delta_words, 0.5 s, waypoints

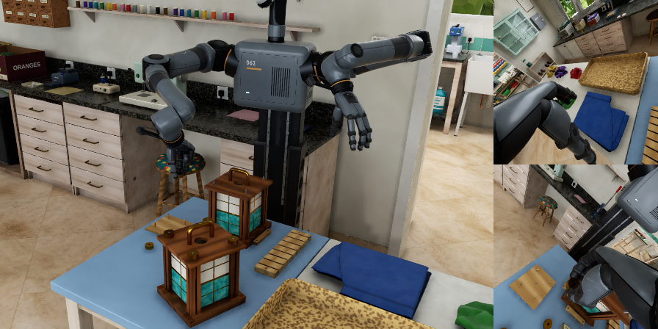R -199 589 1391, -2 100 -2, 36 3 93, 19, tips 17 28 124, 25 64 125, 6 63 124, -13 42 57. L 302 434 1312, -1 100 0, -43 -1 90, 96, tips 17 13 122, 29 -106 123, 6 -107 125, -18 -107 121. Base. Camera 824, 1 37 93, 100 -3 0

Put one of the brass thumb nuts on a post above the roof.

R right 91 away 22 ccw 35 close 15t502515496i499491497m500495498r500499500 L right 0t500500500 B500500500
